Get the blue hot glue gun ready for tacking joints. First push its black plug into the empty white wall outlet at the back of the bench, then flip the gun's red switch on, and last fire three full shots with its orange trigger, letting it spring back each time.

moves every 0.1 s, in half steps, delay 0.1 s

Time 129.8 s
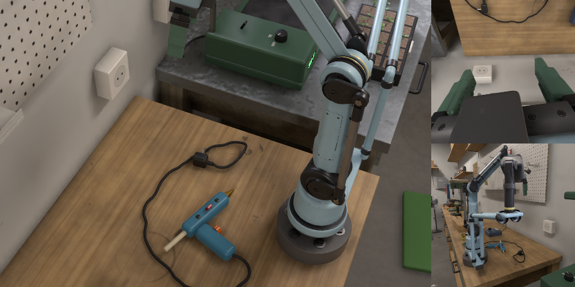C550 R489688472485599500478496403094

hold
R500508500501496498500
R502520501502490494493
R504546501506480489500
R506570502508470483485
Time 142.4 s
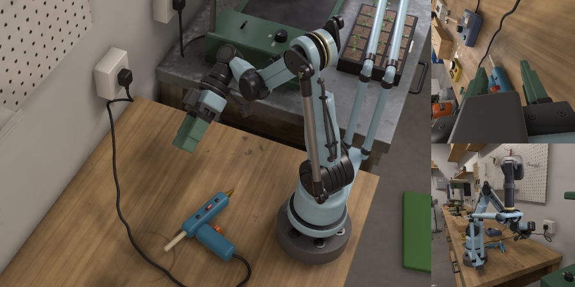C550 R489762466457556429462560571052

R559552424543442504500
R549546439533452504500
R537534458524464502500
R522520476513478500500
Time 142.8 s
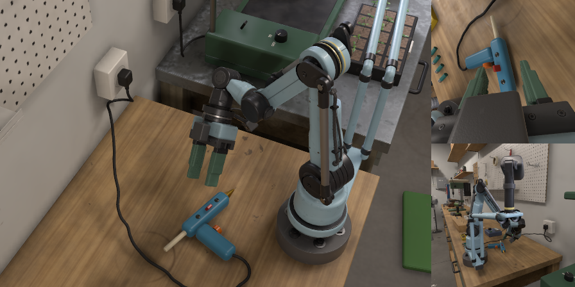C550 R499771454477572435438541567052

R509508489506490499500
hold
hold
hold
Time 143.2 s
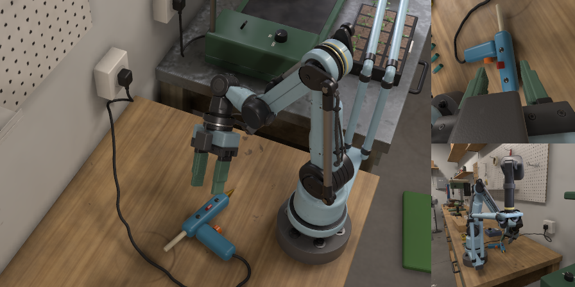C550 R501773450484576437432537563052

R498508493
R496518486
R493530474
R491536470
R493532474
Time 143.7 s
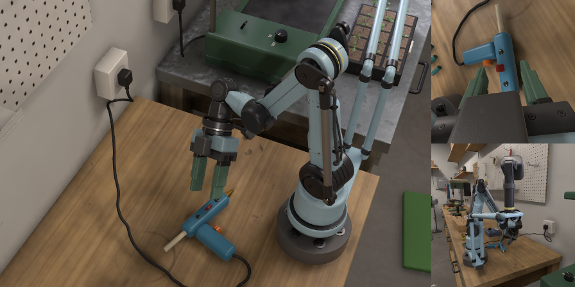C550 R501776448483576437432537563052

R495522483
R499510492
hold
hold
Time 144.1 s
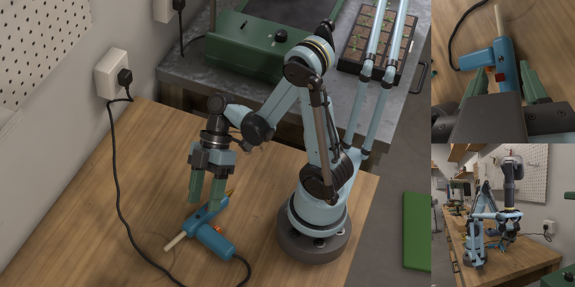C550 R500781444483576437432537563052

R500500500500500500469
hold
hold
hold
hold
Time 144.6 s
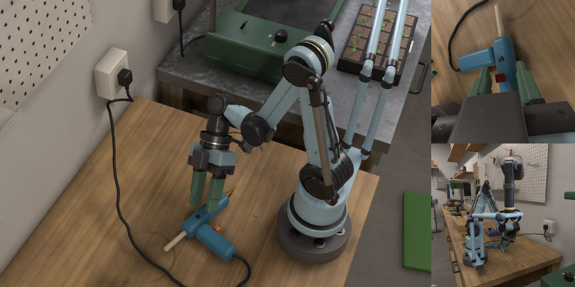C550 R500781444483576437432537563041

hold
hold
hold
R500500500500500500517
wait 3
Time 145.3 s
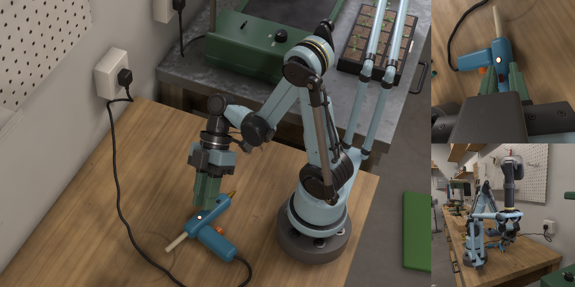C550 R500781444483576437432537563021

hold
hold
R499498502
R501494506
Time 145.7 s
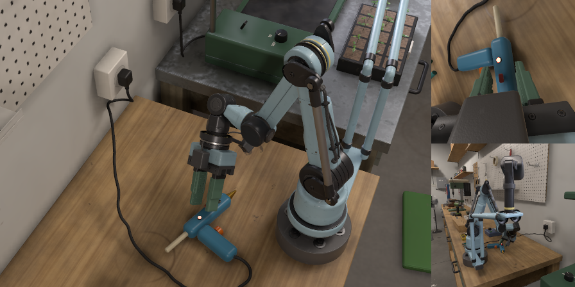C550 R500781444483576437432537563038

R502486507500498500510
R505476507502488504500
R506466502505474509506
R506466492509452515500
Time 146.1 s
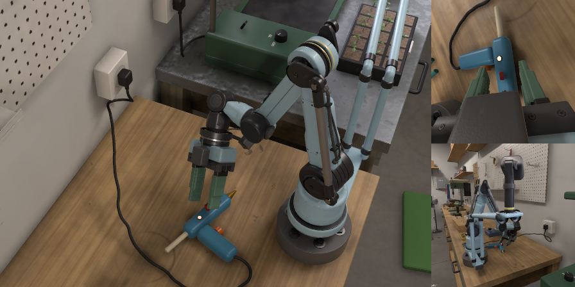C550 R500779445484576437430537562048

R505472481512432520506
R507482472514418524500
R505490468515412525506
R505500468515410525500
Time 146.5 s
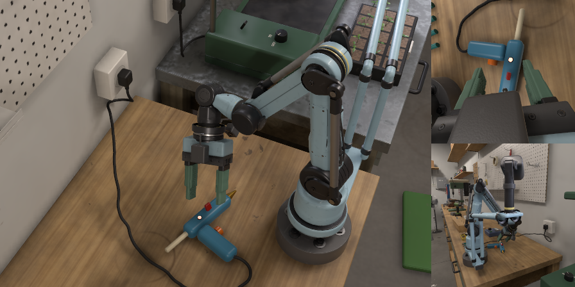C550 R501773442499580439408524532060

R504508470515410525500
R505514471515410525500
R503518471517412524500
R503520474515416523500
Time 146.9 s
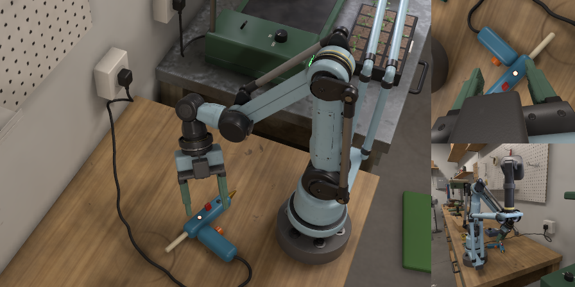C550 R502774437518587453403508477066

R500520477513422518500
R501516483510440516500
R499510489507460511500
R499506494503480505500
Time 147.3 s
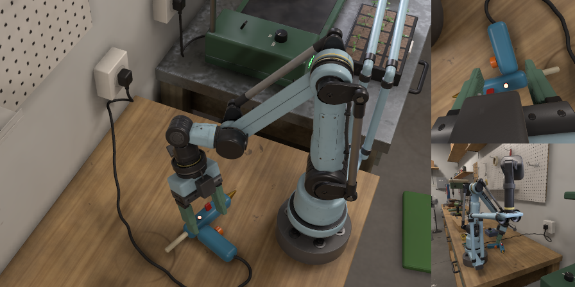C550 R502778432525593473426501433066

hold
R500500500
hold
hold
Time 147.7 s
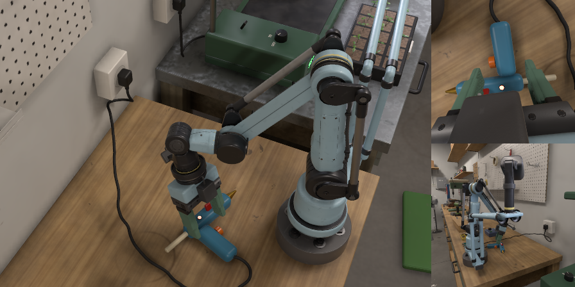C550 R502779431525594477432500427066

R501506498
R505516497499502502500
R508528493
R510536490500502500500
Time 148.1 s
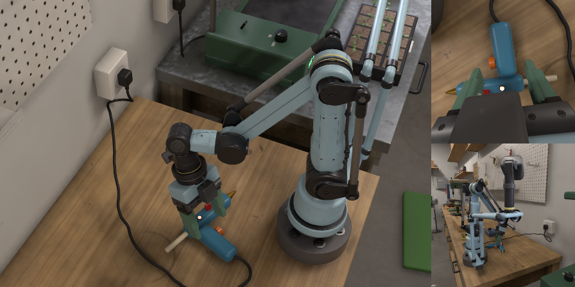C550 R503779431525594477432500427066

R510538490500502500500
R510536490
R508528493
R505520494
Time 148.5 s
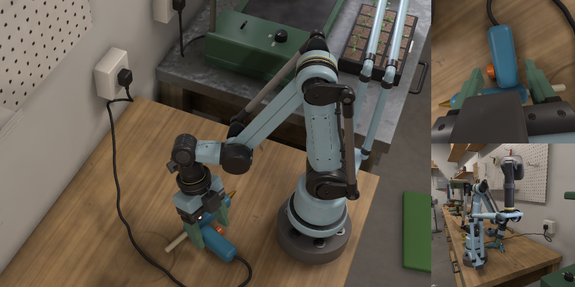C550 R504785430524594476431500428066

hold
R501504498
hold
hold
hold
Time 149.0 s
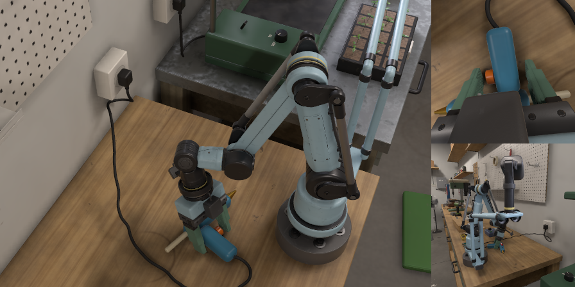C550 R505789429524594476431499428066

hold
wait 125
R500500500500500500462
hold
hold
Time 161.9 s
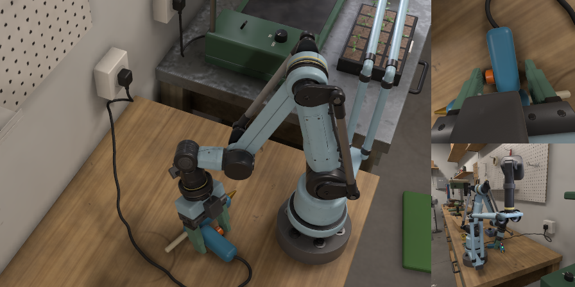C550 R505789429524594476431499428066

hold
hold
hold
R500500500500500500513
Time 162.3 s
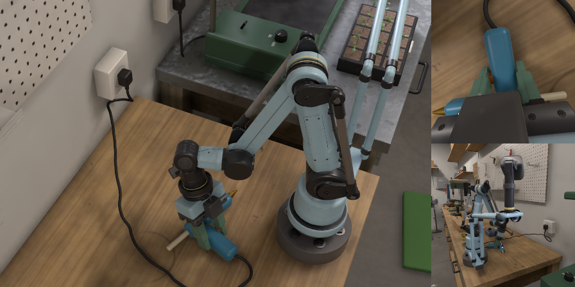C550 R505789429524594476431500428040

hold
hold
hold
hold
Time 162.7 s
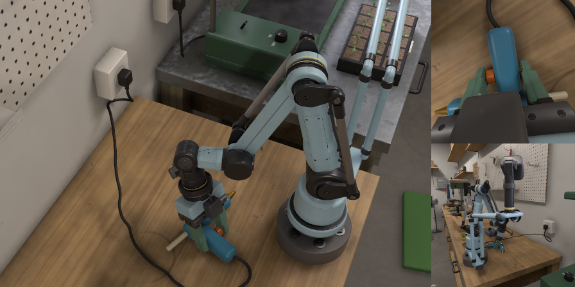C550 R505789429524594476431500428053

hold
R500500500500500500475
hold
hold
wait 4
